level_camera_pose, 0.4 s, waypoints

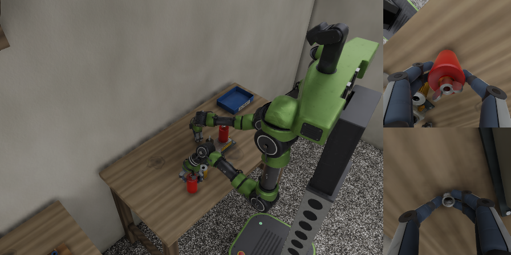R 6 1464 1382, 0 100 0, 37 0 -93, 16, tips 0 -17 145, 12 16 146, -12 17 146. L -24 1395 1016, 0 100 -1, -100 0 -7, 50, tips 0 34 145, 12 -33 146, -12 -33 146. Base. Camera 2304, -1 70 71, 100 2 0
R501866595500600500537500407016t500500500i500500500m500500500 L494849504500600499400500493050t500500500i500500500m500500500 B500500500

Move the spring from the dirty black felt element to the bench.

R502862596500600500537500407036t500486500i500513500m500513500 L494848504500600499400500493035t500479495i500518496m500519496
